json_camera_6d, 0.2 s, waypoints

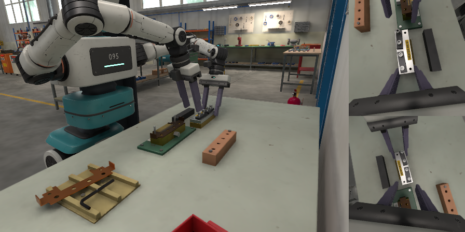R 69 -38 861, 26 85 46, 59 24 -77, 60. L 156 -16 1001, -15 99 3, -86 -15 50, 48. Base. Camera 1137, -3 -95 -33
{"right": {"position": [0.069, -0.038, 0.861], "rotation": [0.766, -0.474, 0.435, 0.588, 0.242, -0.772], "gripper": 0.060}, "left": {"position": [0.156, -0.016, 1.001], "rotation": [-0.495, -0.050, -0.867, -0.856, -0.146, 0.497], "gripper": 0.048}, "base": [0.000, 0.000, 0.000]}

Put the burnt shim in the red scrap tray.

{"right": {"position": [0.063, -0.038, 0.858], "rotation": [0.848, -0.422, 0.321, 0.454, 0.264, -0.851], "gripper": 0.060}, "left": {"position": [0.156, -0.017, 1.001], "rotation": [-0.497, -0.049, -0.866, -0.854, -0.149, 0.499], "gripper": 0.038}, "base": [0.000, 0.000, 0.000]}
